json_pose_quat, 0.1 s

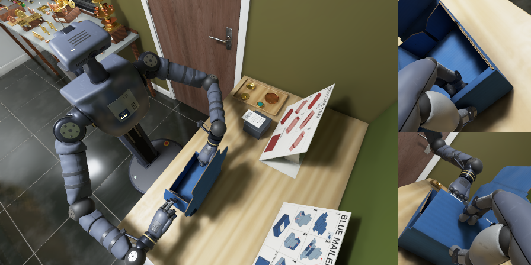R 516 -198 103, -6 66 -75, -6 74 67, 41, tips 16 26 124, 22 80 126, 6 83 125, -10 40 60, -21 40 54. L 489 89 43, 0 4 -100, 2 100 4, 3, tips 16 -36 124, 23 -55 123, 5 -54 123, -10 -43 56, -22 -42 51. Base. Camera 778 -205 969, -39 37 -84, 79 60 -9
{"right": {"position": [0.516, -0.198, 0.103], "rotation": [0.017, 0.040, -0.934, -0.355], "gripper": 0.041, "thumb": [0.016, 0.026, 0.124], "index": [0.022, 0.080, 0.126], "middle": [0.006, 0.083, 0.125], "ring": [-0.010, 0.040, 0.060], "little": [-0.021, 0.040, 0.054]}, "left": {"position": [0.489, 0.089, 0.043], "rotation": [0.002, 0.010, 1.000, 0.019], "gripper": 0.003, "thumb": [0.016, -0.036, 0.124], "index": [0.023, -0.055, 0.123], "middle": [0.005, -0.054, 0.123], "ring": [-0.010, -0.043, 0.056], "little": [-0.022, -0.042, 0.051]}, "base": [0.000, 0.000, 0.000]}

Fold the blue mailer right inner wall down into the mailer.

{"right": {"position": [0.514, -0.168, 0.099], "rotation": [0.018, 0.040, -0.933, -0.357], "gripper": 0.055, "thumb": [0.015, 0.011, 0.124], "index": [0.023, 0.084, 0.125], "middle": [0.006, 0.084, 0.125], "ring": [-0.010, 0.039, 0.063], "little": [-0.021, 0.040, 0.057]}, "left": {"position": [0.488, 0.088, 0.037], "rotation": [-0.001, 0.011, 1.000, 0.018], "gripper": 0.000, "thumb": [0.015, -0.067, 0.110], "index": [0.021, -0.041, 0.117], "middle": [0.005, -0.046, 0.119], "little": [-0.021, -0.042, 0.051]}}
